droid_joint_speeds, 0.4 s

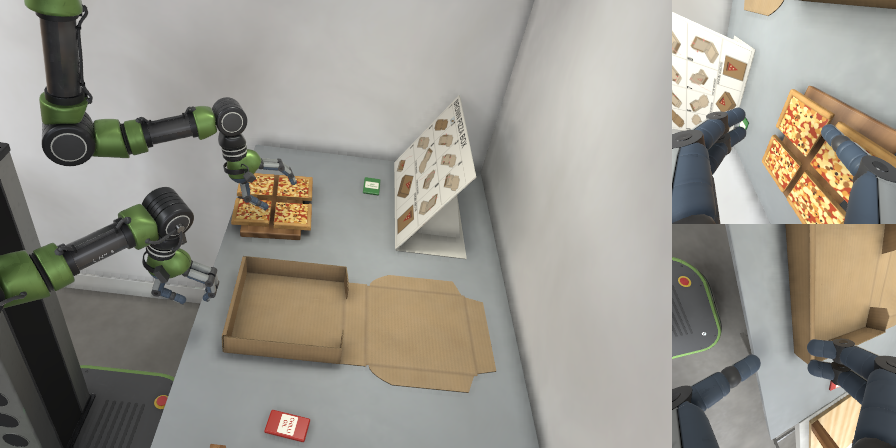R joints -44 -12 108 9 -105 45, 337 -11 910, 46 0 -89, 89 1 46, 45, tips 0 -32 130, 12 31 131, -12 31 131. L joints 24 -15 113 9 -93 -5, 455 341 951, 72 12 -69, -63 -31 -71, 84, tips 0 51 146, 12 -50 147, -12 -50 147. Torso joints 777. Base. Camera 599 -809 1828, 1 77 -64, 99 6 9

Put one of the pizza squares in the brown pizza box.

[0.00, 0.00, 0.00, 0.00, 0.00, 0.00, 0.64, 0.000, 0.000, 0.000, 0.000, 0.000, 0.000, 0.000, 0.000, 0.000, 0.21, 0.07, -0.06, -0.45, 0.17, -1.32, 0.26, 0.000, 0.010, 0.000, 0.000, -0.009, 0.000, 0.000, -0.007, 0.000, 0.000, 0.000, 0.000, 0.000]
